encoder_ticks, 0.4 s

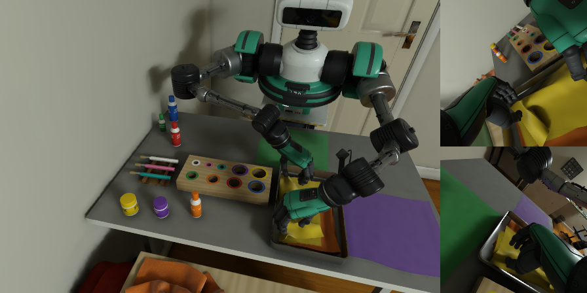R joints 101 32 -88 100 107 -59 -32, 460 47 53, 0 0 -100, -10 99 0, 26, tips 15 26 124, 21 68 125, 4 67 125, -12 68 122, -28 70 109. L joints 82 19 -48 60 84 -85 -53, 635 66 53, -1 1 -100, -10 99 1, 26, tips 15 -26 124, 21 -68 125, 4 -67 125, -13 -68 121, -28 -69 109. Torso joints 164. Base. Camera 1105 22 630, -75 -25 -61, -32 95 1
3196,2409,1044,3191,3267,1381,1680,26,15,26,124,21,68,125,4,67,125,-12,68,122,-28,70,109,2982,2268,1500,2730,3005,1076,1445,26,15,-26,124,21,-68,125,4,-67,125,-13,-68,121,-28,-69,109,164,0,0,2048

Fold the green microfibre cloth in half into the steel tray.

3215,2419,1053,3230,3263,1371,1719,26,15,26,124,21,68,125,4,68,125,-12,68,122,-27,70,110,2959,2317,1516,2820,3018,1055,1479,27,15,-25,124,21,-68,125,4,-68,125,-13,-68,121,-28,-69,109,164,0,0,2048
